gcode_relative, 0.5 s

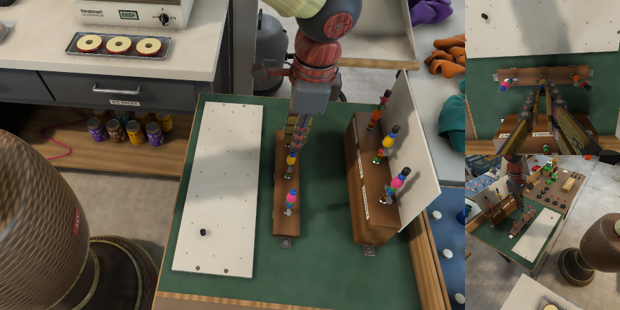R 697 4 149, 1 0 -100, 26 97 0, 9. Camera 514 -365 665, 9 57 -82, 99 -16 -1

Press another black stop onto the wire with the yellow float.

G91 G1 X0.5 Y0.1 Z-14.6 A0.0 B0.0 C0.0 S0.0
